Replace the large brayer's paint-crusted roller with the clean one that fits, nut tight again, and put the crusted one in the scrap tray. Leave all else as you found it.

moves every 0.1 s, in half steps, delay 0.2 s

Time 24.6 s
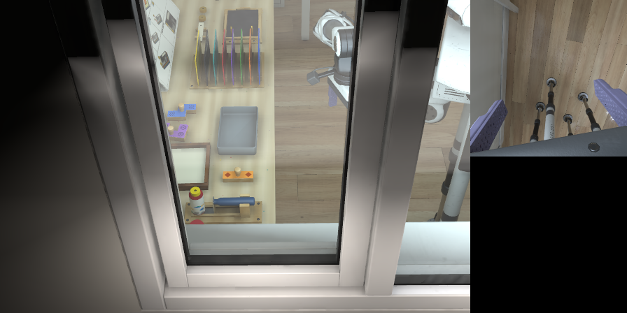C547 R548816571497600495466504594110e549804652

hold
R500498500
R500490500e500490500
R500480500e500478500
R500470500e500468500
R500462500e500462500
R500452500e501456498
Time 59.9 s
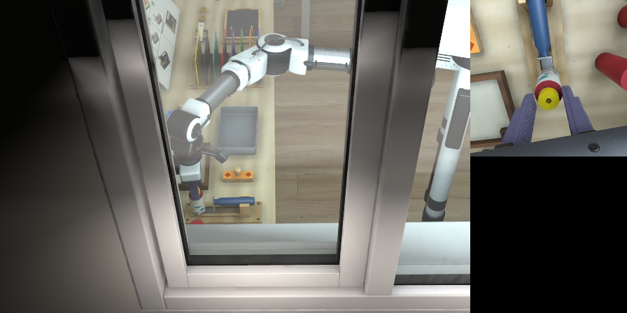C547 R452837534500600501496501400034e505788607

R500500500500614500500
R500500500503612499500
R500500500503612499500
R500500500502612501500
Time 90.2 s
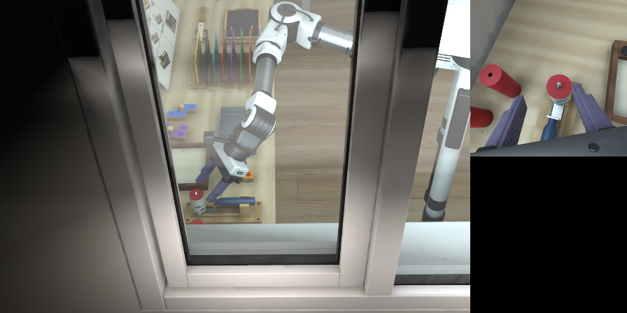C547 R458834532437572473459499591058e515785637

R495502506497502505500
R496504503
R497504501499500502500
hold
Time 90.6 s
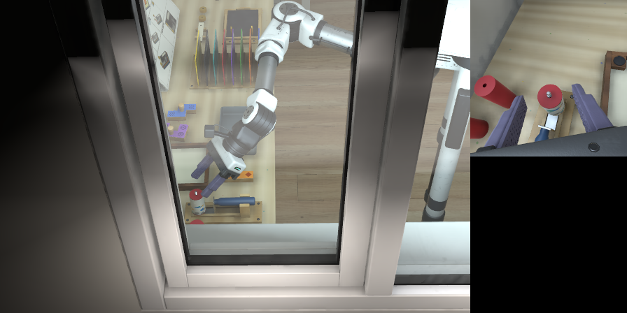C547 R455833535432567470460500592058e517787640

R500502500
hold
hold
R496512498
R492524494
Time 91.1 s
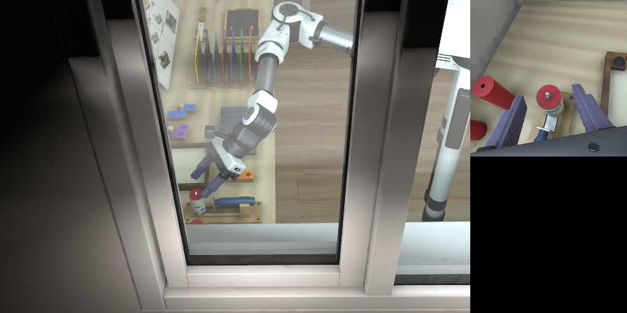C547 R455834535431566470460500592058e517788641

R486536491
R483540490
R485536490
R488526492
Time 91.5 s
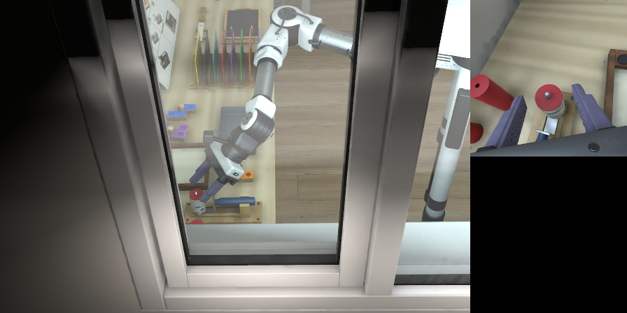C547 R453838534431566470460500592058e516791639

R493518497
R497512496
R498506499
R498502499
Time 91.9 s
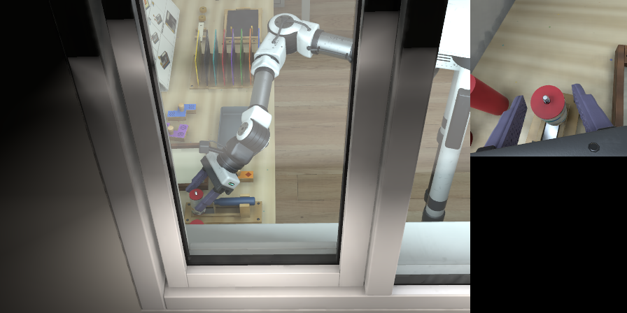C547 R451844532431566470460500592058e514795637

hold
R500500500500500500460
R500500500500500500460
R500500500500500500460
hold
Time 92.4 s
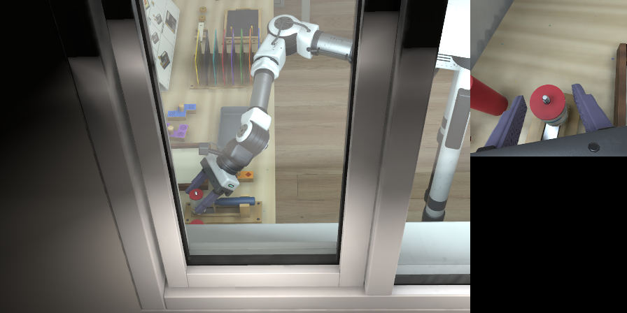C547 R450845532431566470460500592058e514796637

R500500500500500500460
R500498500500500500460
hold
hold
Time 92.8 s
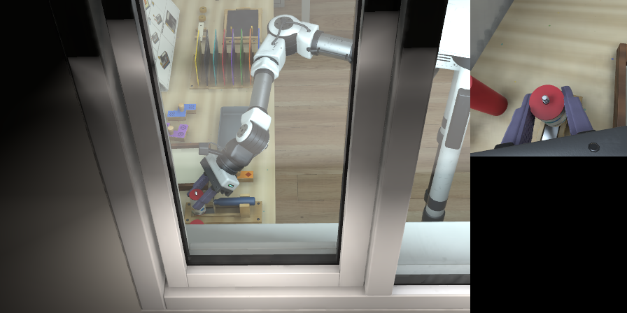C547 R450845532431566470460500592033e514796637

R500500500
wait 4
R500484500
R500466500
R500450500
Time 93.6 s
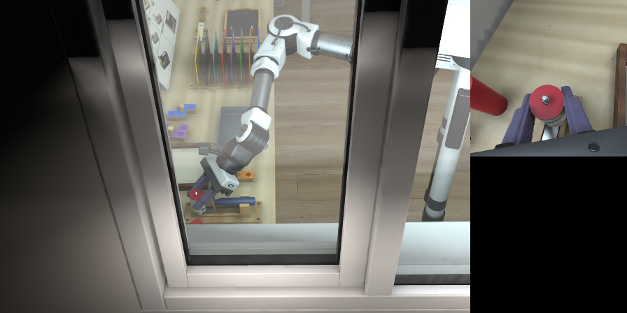C547 R450845532431566470460500592033e514796637

R500442500
R500436500e503460499
R502438501e504458500
R500448500
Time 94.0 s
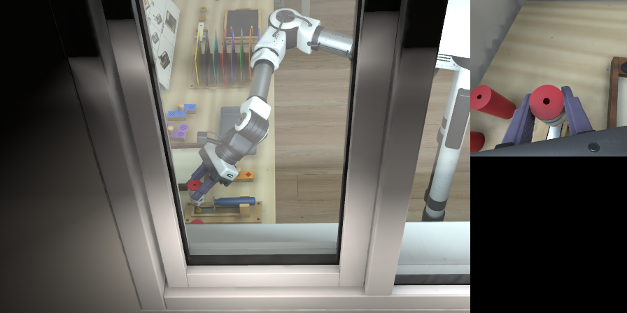C547 R450834532431566470460500592033e515791637

R500462500
R500476500501506498500
R501486507501514498500
R511498538501518498500
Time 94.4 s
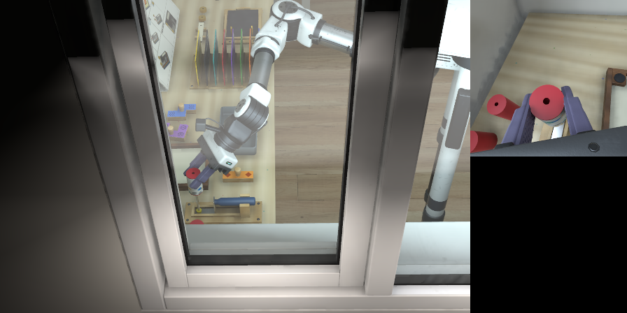C547 R450824532431566470461500592033e515784637

R522508575501520498500
R530512600501518498500
R535516608501518498500e551498575
R536518610501518498500e557500576
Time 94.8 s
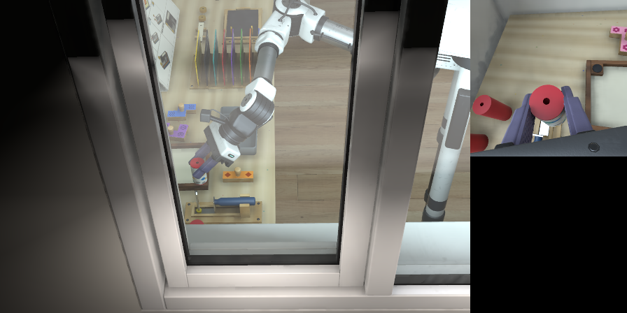C547 R453824543429567480473500596033e518782641

R535518612501518498500e564500575
R535518612501520498500
R535518612500520500500
R535518612500518500500
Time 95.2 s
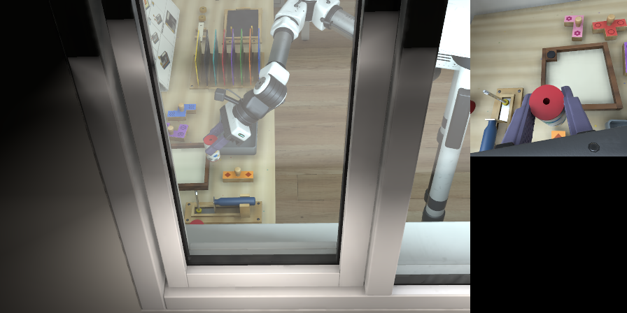C547 R461828566427568489486500599033e530783657

R535518612502518501500e585506563
R534516609501518503500e589504555
R533516604501518503500e588508548
R528516586499514502500e578510537
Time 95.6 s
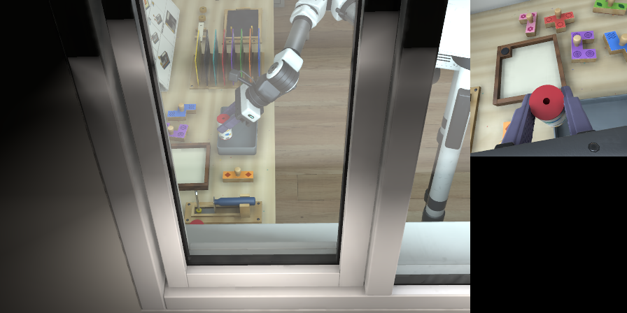C547 R468832590426567499499500600033e547785671

R523518564499512502500
R512516539502508501500
R505516518502504501500
R502510505500502500500
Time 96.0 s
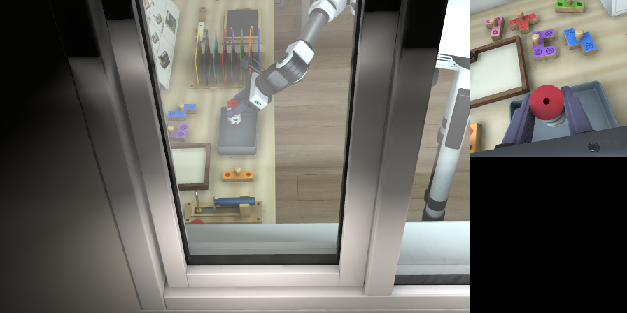C547 R474835606425566506509501600033e563787680

hold
R500500500
hold
R500502500
R500512500
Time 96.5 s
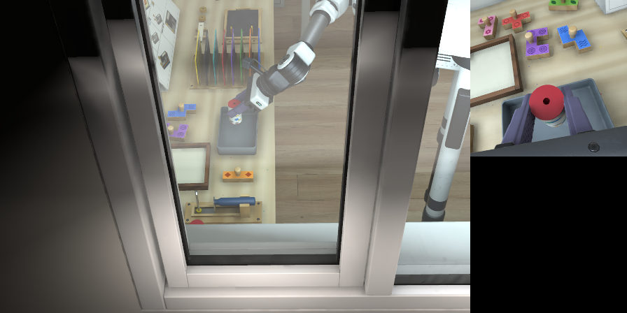C547 R474837608425566508510500599033e565788680

R500524500
R500536500
R500542500
R500536500
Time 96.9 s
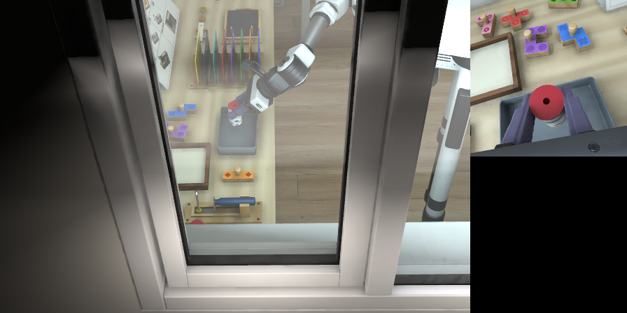C547 R474840608425566508510500599033e565790680

R500526500
R500516500
R500512500500500500525
hold
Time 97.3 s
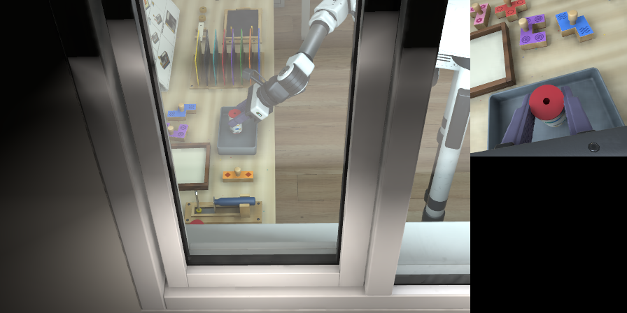C547 R474847608425566508510500599033e564796680

hold
hold
hold
hold
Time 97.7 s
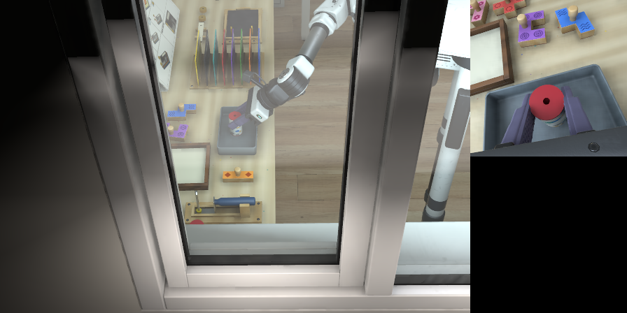C547 R474849608425566508510500599037e564797680

hold
hold
R503484499501498498500
R506462496501494498500e508460502
R510436489499486497500e519444502
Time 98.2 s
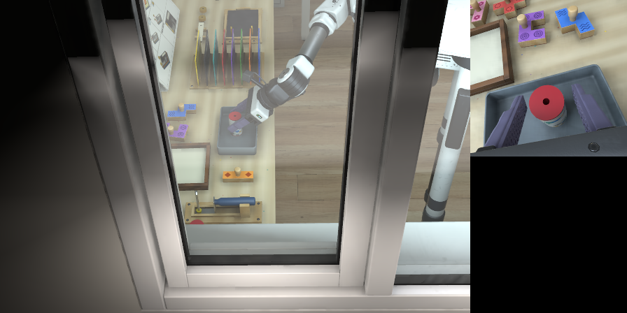C547 R474848608425566508510500599058e564797680

R510422474500482496500e518436504
R509430444500478496500e489444490
R504450413500476496500e452460475
R499474395499478497500e426478465
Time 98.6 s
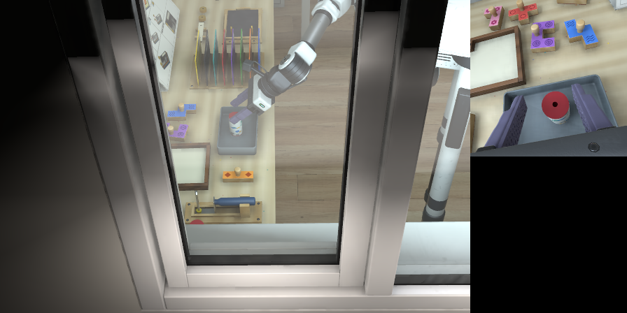C547 R476837605427568502502500600058e567786681

R497492390499480497500e412494456
R495500389500480500500e410498451
R495502389500482500500e411498445
R498500388498482499500e416496438
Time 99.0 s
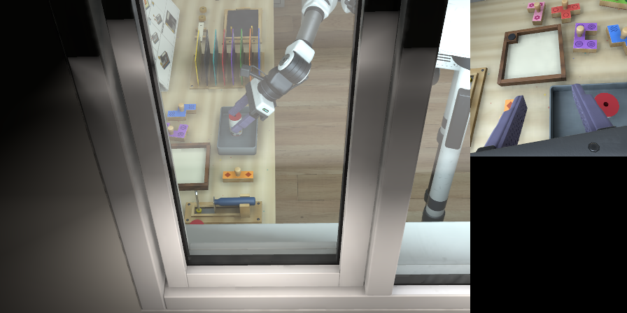C547 R476830585429570490486500599058e553781674

R498500388498480499500
R498500388499480502500
R498500388499482502500
R495500389497482501500
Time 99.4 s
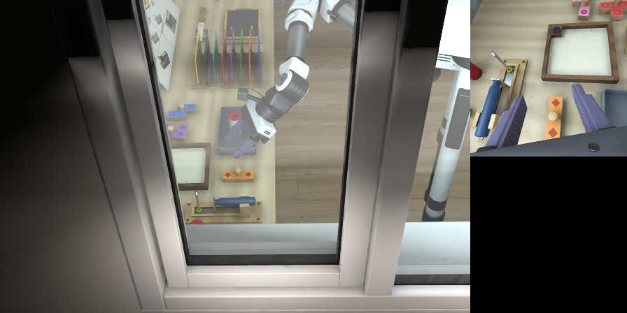C547 R475830561431570480472501596058e535780661

R495500389496480503500e444504427
R498500388498480504500
R498498388498482504500
R498498388498482504500
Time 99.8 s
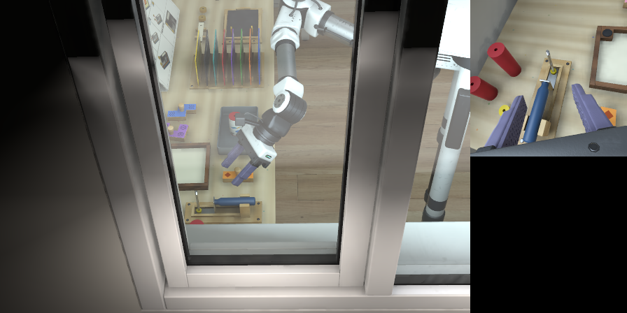C547 R475830537434569470459501591058e521782645

R497500390497482505500
R497504394497482505500e469510421
R497510403497482505500e476510429
R498522430497484505500e485516453
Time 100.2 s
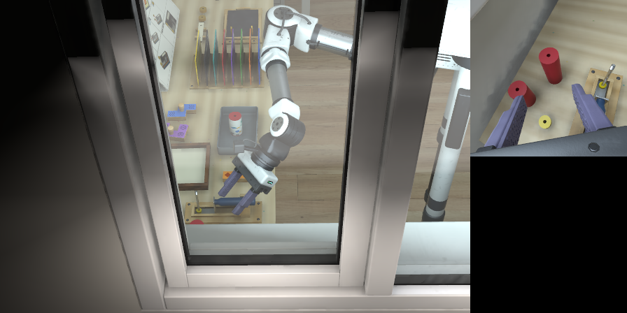C547 R474830514437566461448501585058e511784627

R500534462496488503500
R500530487
R498522499499498502500
R500514500499498502500
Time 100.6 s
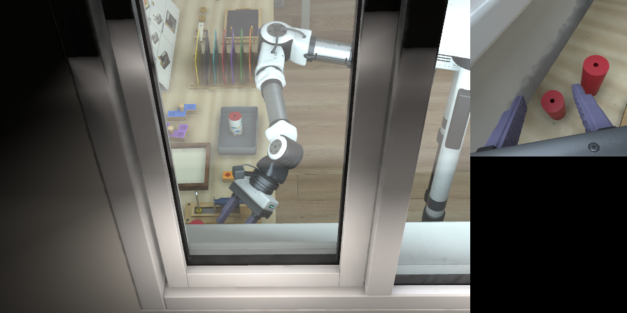C547 R474834498439564453438500579058e507787616

R500510500
hold
hold
hold
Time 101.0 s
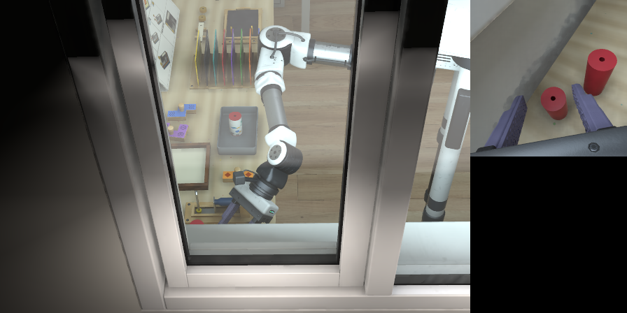C547 R474838498440563451437500578058e507790617

hold
R496512498
R493524497
R488536492
R486538491
R488536492
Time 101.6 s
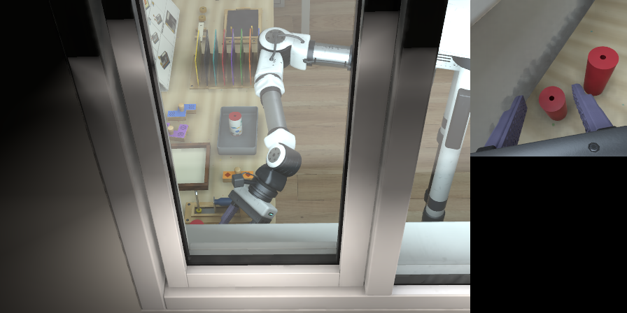C547 R473840497440563451437500578058e507791616

R492528494
R494518495
R495512497
hold
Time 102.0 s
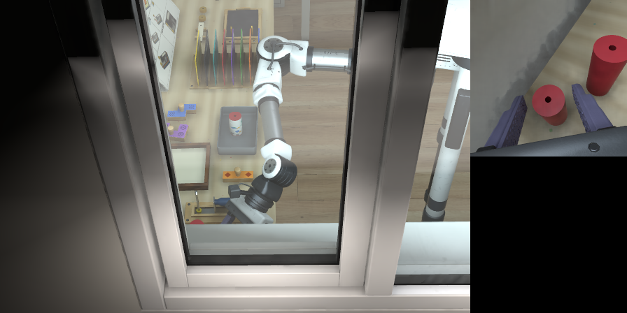C547 R471848496440563451437500578058e506797614

hold
hold
R500500500500500500460
R500500500500500500460
R500500500500500500460
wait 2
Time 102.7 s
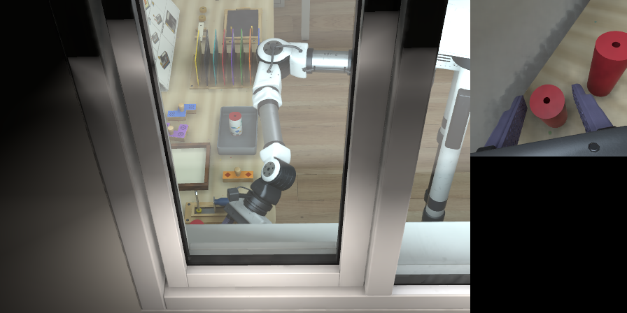C547 R470849495440563451437500578058e506798614

R500500500500500500460
R500500500500500500465
hold
hold
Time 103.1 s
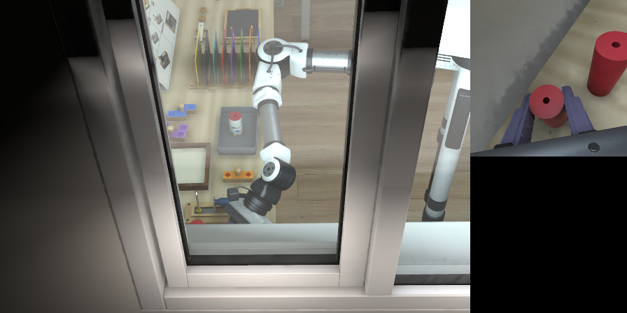C547 R470849495440563451437500578034e506798614

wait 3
R500482500
R499462502500502500500
R497434505500504500500e502450501
R494414513500506500500e505438504
R483410532503510499500e509440522
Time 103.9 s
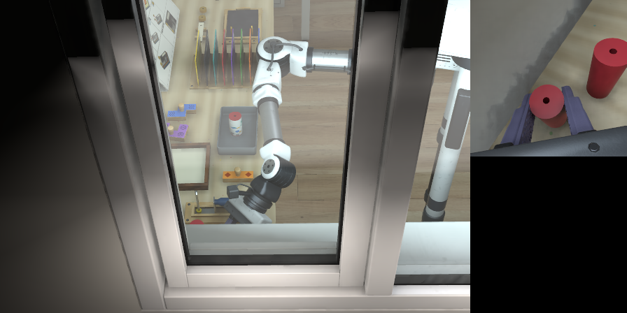C547 R470846496439563452438500578034e506796614

R469420556501514498500e515452538
R459444578500516500500e521462554
R453468590500516500500
R450482596500516500500
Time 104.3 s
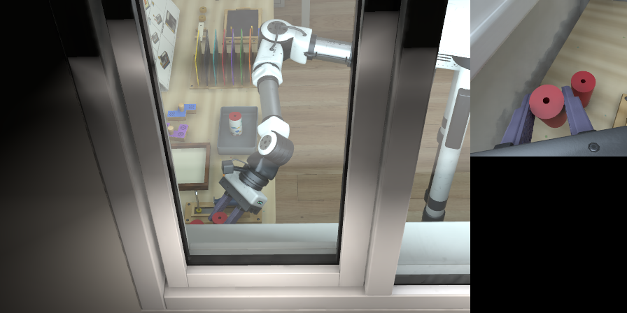C547 R466828502437564456443500582034e508784618

R449488593500518500500
R458494580500516500500
R466498562499512502500
R478502541501508503500
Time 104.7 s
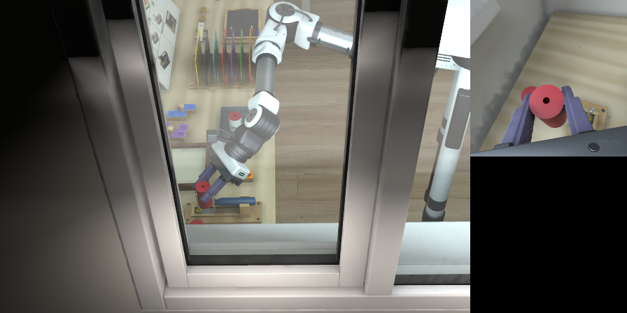C547 R456823522432564464454500589034e513781632

R488504525
R494506513500502500500
R497506507
R499504502500502500500
